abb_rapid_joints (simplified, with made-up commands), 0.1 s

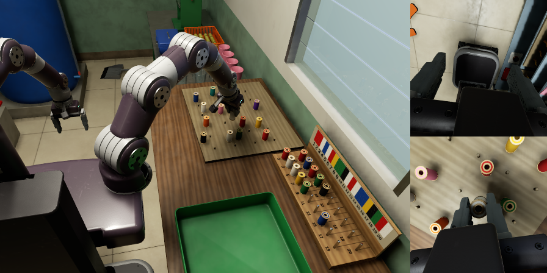R joints 49 39 26 72 0 17 0, 431 -611 127, 28 -32 -91, -75 -66 0, 24. L joints -17 54 11 79 0 36 17, 515 51 55, 0 0 -100, 0 -100 0, 94. Torso joints 774. Base. Camera -461 -263 862, 71 -18 -68, -21 -98 5
T_ROB_R: MoveAbsJ [48.8,39.0,26.4,72.2,0.5,17.5,-0.4], v10, fine, tool0;
T_ROB_R: g_MoveTo 24.4;
T_ROB_L: MoveAbsJ [-16.8,54.0,11.1,78.9,0.0,36.0,16.8], v10, fine, tool0;
T_ROB_L: g_MoveTo 94.0;
Set_torso [774.2];
Set_base [0.0,0.0,0.0];

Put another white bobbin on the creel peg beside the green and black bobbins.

T_ROB_R: MoveAbsJ [53.4,35.1,27.6,75.8,0.5,16.6,-0.5], v300, fine, tool0;
T_ROB_R: g_MoveTo 21.3;
